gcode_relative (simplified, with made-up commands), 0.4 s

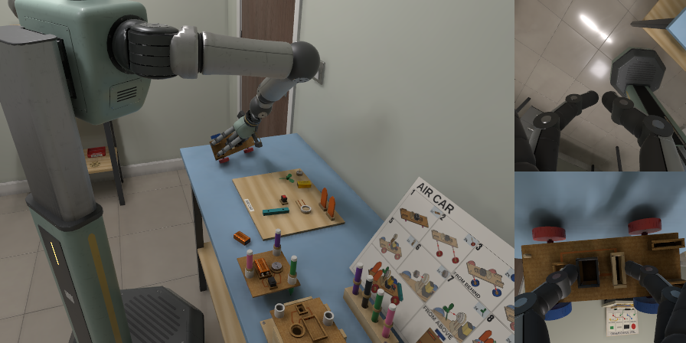R 533 -83 77, 13 57 -81, -98 20 -1, 48, tips 0 -33 145, 23 101 130, 0 33 147, -23 102 129. L 376 413 397, 0 0 -100, 0 -100 0, 3, tips 0 11 145, 23 -101 131, 0 -9 146, -23 -101 131. Base. Camera -479 -930 743, 69 51 -52, 60 -80 2

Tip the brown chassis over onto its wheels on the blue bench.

T1 G91 G1 X8.7 Y12.9 Z1.6 A-14.7 B2.6 C19.1 S33.3
T2 G91 G1 X0.0 Y0.8 Z-0.3 A0.0 B0.0 C0.0 S3.4
